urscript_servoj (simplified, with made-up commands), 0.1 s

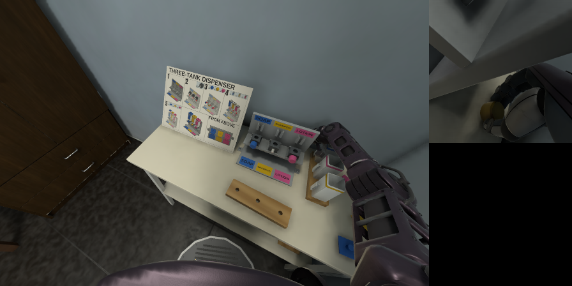R joints 55 39 -57 40 97 -52 -82, 609 -323 18, 18 -17 -97, 52 85 -5, 20, tips 13 21 104, 20 54 105, 6 54 105, -8 34 55, -18 33 49. Torso joints 676. Base. Head 7 52. Camera 126 6 610, 61 7 -79, 12 -99 0
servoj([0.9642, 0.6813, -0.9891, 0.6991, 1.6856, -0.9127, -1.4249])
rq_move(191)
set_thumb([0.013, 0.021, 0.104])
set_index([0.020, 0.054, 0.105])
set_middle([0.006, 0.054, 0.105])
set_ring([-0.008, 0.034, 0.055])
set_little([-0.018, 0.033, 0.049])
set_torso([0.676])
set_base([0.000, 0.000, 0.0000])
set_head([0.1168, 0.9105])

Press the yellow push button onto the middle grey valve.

rq_move(241)
set_thumb([0.015, 0.038, 0.100])
set_index([0.019, 0.048, 0.103])
set_middle([0.004, 0.046, 0.102])
set_ring([-0.008, 0.034, 0.052])
set_little([-0.017, 0.033, 0.048])
set_base([0.000, 0.000, 0.0001])
